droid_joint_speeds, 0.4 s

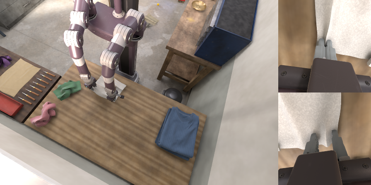R joints -24 99 -25 92 -1 12 -63, 440 -20 816, 0 0 -100, 100 -4 0, 32. L joints 1 82 7 83 0 7 -94, 455 196 816, 2 0 -100, -100 5 -2, 4. Torso joints 891. Base. Camera 705 482 1884, -36 -10 -93, -43 90 7

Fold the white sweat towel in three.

[-0.01, -0.01, 0.01, 0.02, 0.00, -0.01, 0.01, 0.75, 0.00, 0.00, 0.00, 0.00, 0.00, 0.00, 0.00, 0.97, 0.000, 0.000, 0.000, 0.000]
